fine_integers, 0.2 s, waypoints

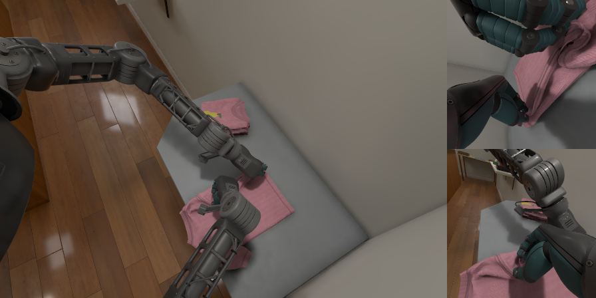R 476 100 59, -30 6 -95, 19 98 0, 24, tips 15 27 124, 21 66 125, 4 66 125, -13 67 122. L 623 202 31, 47 34 -81, -58 81 0, 0, tips 15 -37 126, 22 -50 126, 4 -48 125, -13 -47 121. Base. Camera 464 -200 816, 6 53 -85, 100 -7 2
47613,9959,5908,-2685,-28233,-396,2378,1480,2738,12421,2107,6639,12529,418,6593,12518,-1273,6662,12179,62285,20202,3084,-7753,24156,2515,0,1522,-3718,12555,2160,-5038,12566,429,-4839,12494,-1259,-4697,12144,0,0,0

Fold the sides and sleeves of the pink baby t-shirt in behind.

47501,10009,6234,-2843,-28387,-389,2375,1469,2670,12435,2111,6587,12523,420,6604,12518,-1271,6672,12178,62291,20191,3101,-7752,24153,2520,0,1876,-7284,10867,1868,-3037,11668,493,-3966,11998,-1256,-4734,12138,2,-3,-2
